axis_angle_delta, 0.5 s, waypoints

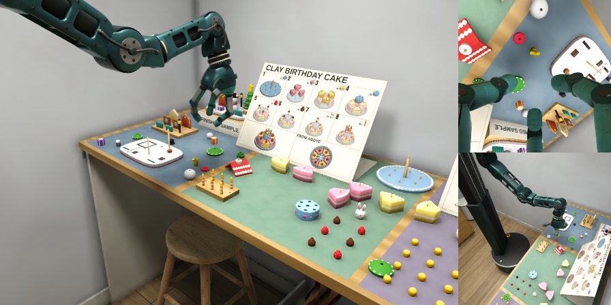R 570 -232 167, 12 32 -94, 26 90 34, 44, tips 0 -31 153, 26 15 153, -26 15 153. Base. Camera -373 -561 498, 88 25 -41, 27 -96 0

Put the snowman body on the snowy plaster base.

position: -3.6 2.8 -0.9; rotation: -0.23 -0.11 0.97 35.8; gripper: 4.4; thumb: 0.0 0.0 0.0; index: 0.1 0.0 0.0; middle: -0.1 0.0 0.0
